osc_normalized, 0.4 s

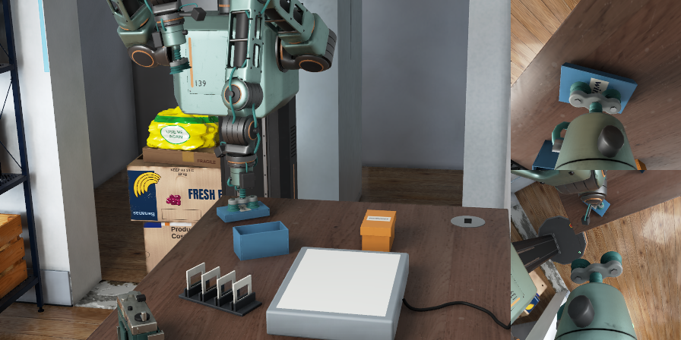R 458 46 1070, -3 15 -99, 100 4 -2, 40. L 475 196 752, 1 0 -100, -67 74 0, 0. Camera 2211 938 1386, -89 -36 -28, -37 93 -3

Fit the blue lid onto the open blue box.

[-0.002, -0.002, 0.000, 0.000, 0.000, 0.000, -1.00, 0.000, -0.004, 0.306, 0.000, 0.000, 0.000, 1.00]
